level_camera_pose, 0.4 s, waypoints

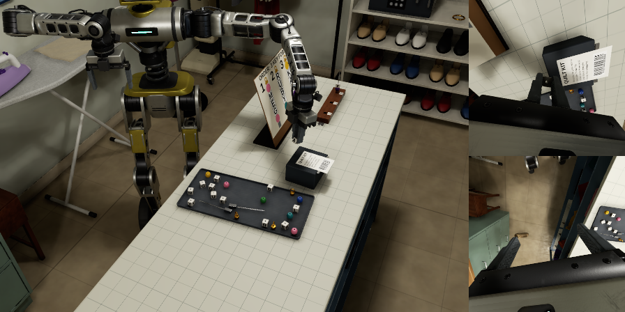R -438 781 1320, 0 100 0, 100 0 -2, 110. L 186 978 1257, -7 100 -5, 51 0 -86, 17. Base. Camera 1113, -2 64 77, 100 4 0
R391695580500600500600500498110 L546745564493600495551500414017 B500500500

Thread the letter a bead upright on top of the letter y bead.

L564748580482597487560500420011
